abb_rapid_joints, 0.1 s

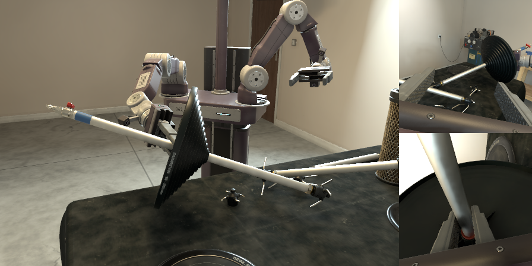R joints -16 71 49 111 38 132, 715 159 182, 60 77 -20, 7 -30 -95, 22. L joints 115 23 131 59 99 16, 201 415 284, 99 -11 -9, -12 -99 -12, 101. Torso joints 720. Camera 1355 500 465, -87 -37 -32, -40 92 0
T_ROB_R: MoveAbsJ [-16.1,70.5,49.1,111.1,37.9,131.7], vmax, fine, tool0;
T_ROB_R: g_MoveTo 21.7;
T_ROB_L: MoveAbsJ [115.1,22.5,131.1,59.1,99.0,15.6], vmax, fine, tool0;
T_ROB_L: g_MoveTo 101.0;
Set_torso [720.1];

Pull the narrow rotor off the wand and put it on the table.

T_ROB_R: MoveAbsJ [-12.4,65.2,57.5,114.7,43.3,129.6], vmax, fine, tool0;
T_ROB_R: g_MoveTo 0.0;
T_ROB_L: MoveAbsJ [109.1,23.2,132.1,60.1,99.2,18.8], vmax, fine, tool0;
T_ROB_L: g_MoveTo 96.0;
